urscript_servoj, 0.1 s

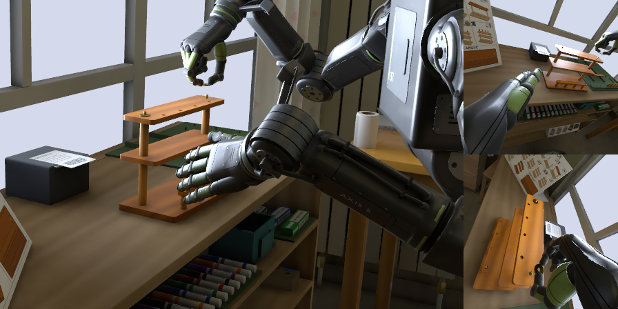R joints 36 50 -8 117 75 -97 -5, 433 -267 205, -1 -1 -100, 74 68 -1, 6, tips 18 32 107, 18 61 108, 6 45 65, -10 42 57, -22 41 52. L joints -5 51 11 122 103 -72 21, 336 202 158, -34 -74 -57, -93 37 7, 30, tips 56 -104 74, 27 -144 97, 4 -154 102, -18 -145 98, -40 -123 85. Torso joints 384. Base. Camera 372 1247 469, 0 -97 -26, -100 -1 6
servoj([0.6356, 0.8740, -0.1446, 2.0444, 1.3145, -1.6875, -0.0851]) # right
rq_move(238) # right
set_thumb([0.018, 0.032, 0.107]) # right
set_index([0.018, 0.061, 0.108]) # right
set_middle([0.006, 0.045, 0.065]) # right
set_ring([-0.010, 0.042, 0.057]) # right
set_little([-0.022, 0.041, 0.052]) # right
servoj([-0.0850, 0.8877, 0.1928, 2.1210, 1.7894, -1.2638, 0.3680]) # left
rq_move(176) # left
set_thumb([0.056, -0.104, 0.074]) # left
set_index([0.027, -0.144, 0.097]) # left
set_middle([0.004, -0.154, 0.102]) # left
set_ring([-0.018, -0.145, 0.098]) # left
set_little([-0.040, -0.123, 0.085]) # left
set_torso([0.384])
set_base([0.000, 0.000, 0.0000])

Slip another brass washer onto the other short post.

servoj([0.5963, 0.8628, -0.1424, 2.0494, 1.2945, -1.6639, -0.1018]) # right
rq_move(255) # right
set_thumb([0.018, 0.035, 0.105]) # right
set_index([0.019, 0.056, 0.106]) # right
set_ring([-0.010, 0.042, 0.058]) # right
set_little([-0.021, 0.041, 0.052]) # right
set_thumb([0.056, -0.104, 0.075]) # left
set_ring([-0.018, -0.145, 0.097]) # left
set_little([-0.040, -0.124, 0.084]) # left
set_base([0.000, 0.000, 0.0002])
